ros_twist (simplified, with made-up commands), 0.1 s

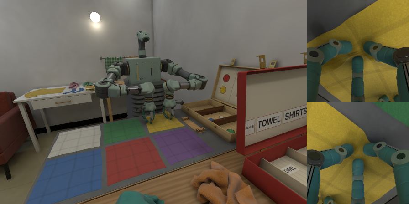R 391 -79 15, 0 0 -100, -100 0 0, 17, tips 0 -16 147, 15 8 147, -14 8 147. L 395 76 15, 1 0 -100, 100 0 0, 18, tips 0 18 147, 16 -9 147, -13 -8 147. Base. Camera 1243 -360 484, -88 32 -34, 35 93 -3

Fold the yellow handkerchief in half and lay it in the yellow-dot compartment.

right_twist: {linear: {x: 0.000, y: 0.007, z: 0.001}, angular: {x: 0.00, y: 0.00, z: 0.00}}
right_gripper: {position: 0.007}
right_thumb: {thumb_x: 0.000, thumb_y: 0.023, thumb_z: 0.001}
right_index: {index_x: -0.010, index_y: -0.015, index_z: 0.001}
right_middle: {middle_x: 0.009, middle_y: -0.005, middle_z: 0.001}
left_twist: {linear: {x: 0.001, y: -0.011, z: 0.007}, angular: {x: 0.00, y: 0.00, z: 0.00}}
left_gripper: {position: 0.008}
left_thumb: {thumb_x: 0.000, thumb_y: -0.010, thumb_z: 0.007}
left_index: {index_x: -0.009, index_y: 0.014, index_z: 0.007}
left_middle: {middle_x: 0.020, middle_y: 0.017, middle_z: 0.007}
cmd_vel: {linear: {x: 0.000, y: 0.000}, angular: {z: 0.00}}
